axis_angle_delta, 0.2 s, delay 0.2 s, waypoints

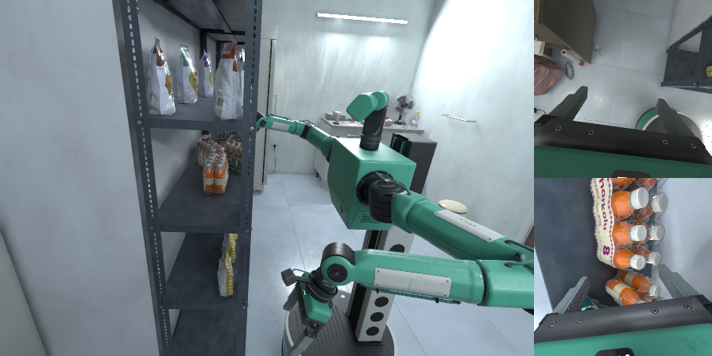R 594 -421 1095, 60 12 -79, 77 15 62, 110. L 396 531 950, 39 0 -92, -1 -100 -1, 110. Base. Camera 515 981 1518, -7 -92 -38, -100 5 6

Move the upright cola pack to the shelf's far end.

right position: -6.0 -8.6 0.1; rotation: -0.84 0.27 0.47 11.2
left position: 0.0 0.1 0.0; rotation: 0.24 0.95 0.18 0.1
base: 0.0 0.0 0.0
